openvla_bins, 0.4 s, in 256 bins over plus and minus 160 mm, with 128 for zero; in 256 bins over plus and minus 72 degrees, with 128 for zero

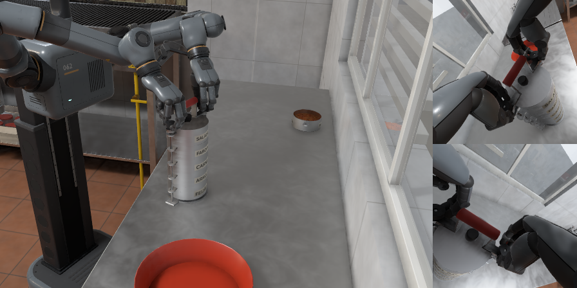R -123 -59 1148, -4 88 48, 77 33 -55, 19, tips 16 29 123, 25 65 124, 6 65 124, -13 41 58. L -43 -115 1257, -3 88 48, -46 -44 77, 20, tips 17 -28 123, 25 -65 124, 6 -65 125, -13 -41 58. Base. Camera 764, 3 -88 -47

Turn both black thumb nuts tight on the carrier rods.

128 127 127 126 166 148 11 128 128 128 128 129 129 128 129 128 128 129 127 129 128 128 128 139 133 12 128 122 126 127 132 127 128 131 126 128 127 127 128 128 128
